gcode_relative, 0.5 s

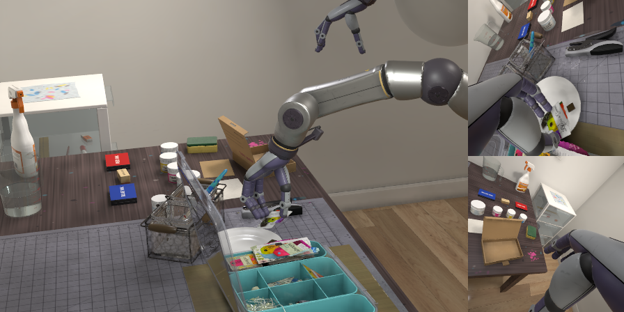R 432 -492 337, 0 0 -100, 90 -43 0, 106, tips 16 -12 136, 28 115 137, 5 116 138, -18 116 134. L 673 103 115, -11 23 -97, -76 61 23, 37, tips 16 -25 136, 25 -80 138, 6 -78 137, -14 -75 134. Camera 777 1694 873, -1 -93 -36, -100 3 -4

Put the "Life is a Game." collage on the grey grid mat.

T2 G91 G1 X-55.0 Y-75.6 Z-14.0 A4.3 B-7.3 C16.1 S21.3
T2 M100 (thumb) 0.1 -3.9 -1.1
T2 M100 (index) -1.0 3.0 -0.2
T2 M100 (middle) 0.0 1.0 0.0
